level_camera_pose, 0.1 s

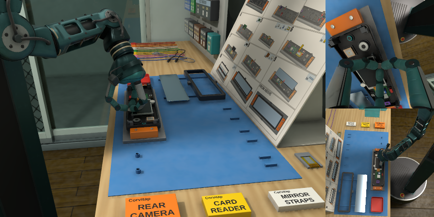R -101 333 732, 0 100 0, -72 0 69, 9, tips 0 -13 136, 11 7 137, -11 6 136. Base. Camera 370, -1 41 91, 100 2 0
R475583433500600500428500569009t500500500i500500500m500500500 B500500500

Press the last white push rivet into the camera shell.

R475583433500600500428500569000t500503498i495497497m504498497
